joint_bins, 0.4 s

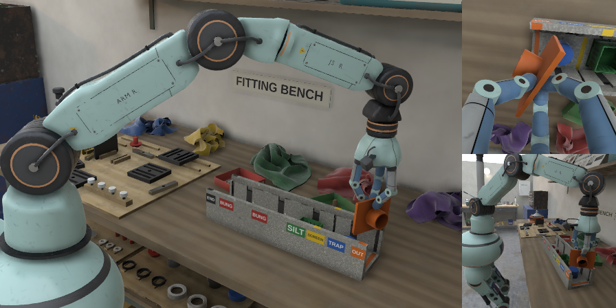R joints 46 47 59 3 69 -111, 441 -470 164, -1 -3 -100, 43 90 -3, 1, tips 0 -11 146, 7 5 144, -4 5 146. Torso joints 305. Base. Camera -448 -728 616, 76 54 -37, 59 -81 2

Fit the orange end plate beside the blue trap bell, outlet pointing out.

127 129 132 128 121 121 24 128 128 128 128 128 128 128 128 128 128 128 128 128
